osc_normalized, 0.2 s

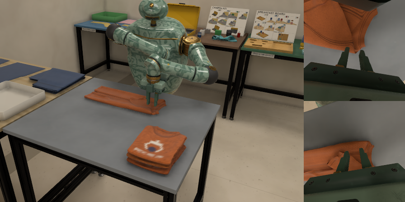R 413 153 70, -1 -6 -100, 0 100 -6, 29. L 537 181 60, 0 -2 -100, -1 100 -2, 29. Base. Camera 1639 669 686, -81 -36 -45, -42 91 3

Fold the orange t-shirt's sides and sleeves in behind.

[-0.001, 0.085, -0.041, -0.004, 0.003, 0.000, 0.48, 0.006, -0.001, -0.026, -0.024, 0.004, 0.000, 0.47, 0.000, 0.000, 0.000]
